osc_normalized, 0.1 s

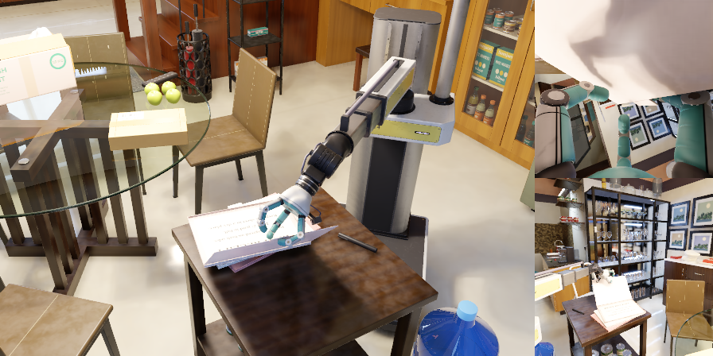R 867 -229 211, 73 -39 -56, 68 32 66, 45, tips 0 -31 133, 26 15 133, -26 15 132. Camera 1833 42 1058, -80 -23 -55, -28 96 1

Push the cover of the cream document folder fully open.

[0.036, 0.019, -0.036, -0.055, 0.091, 0.016, 0.37, 0.000, 0.000, 0.000, 0.000, 0.000, 0.000, 0.000, 0.000, 0.000]
